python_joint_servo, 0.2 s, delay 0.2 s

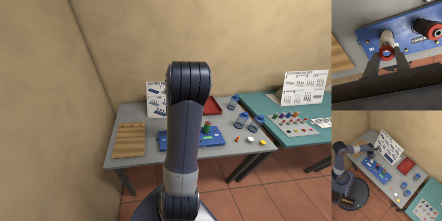R joints 41 28 93 0 59 -8, 375 -269 166, -1 0 -100, -53 -85 0, 35. Torso joints 527. Base. Camera 6 100 731, 58 -46 -67, -63 -78 0
arm.servo_j([0.707, 0.487, 1.631, -0.002, 1.029, -0.144])
arm.gripper.move(0.035)
torso.move(0.527)
base.move(0.000, 0.000, 0.000)

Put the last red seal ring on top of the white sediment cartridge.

arm.servo_j([0.713, 0.492, 1.633, -0.006, 1.022, -0.146])
arm.gripper.move(0.000)
